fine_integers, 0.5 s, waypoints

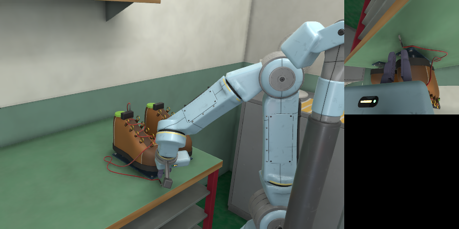R 389 128 40, 34 -17 -92, 45 89 0, 13. Base. Camera -193 708 563, 64 -68 -36, -71 -70 5
38887,12842,4005,6301,26799,-1309,1300,0,0,0

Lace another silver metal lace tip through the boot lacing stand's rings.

40025,13124,1408,6406,26777,-1327,1300,1,-14,0
